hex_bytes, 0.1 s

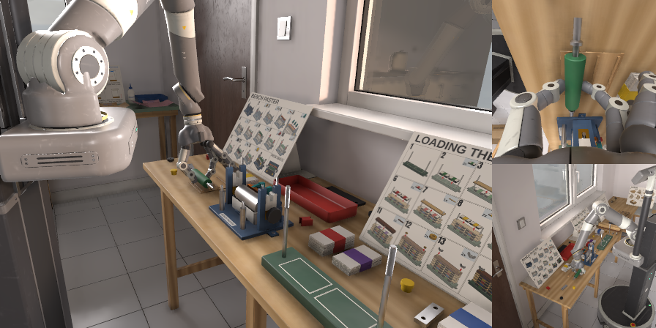R -146 422 1114, 13 98 -13, 87 -5 50, 25, tips 0 -26 176, 30 116 164, 0 22 178, -30 116 164. Base. Camera 463, 0 32 95, 100 -2 0

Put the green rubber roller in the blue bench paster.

7F38057BC800800800EE68008008008007E680D8008008008007E1811800800800
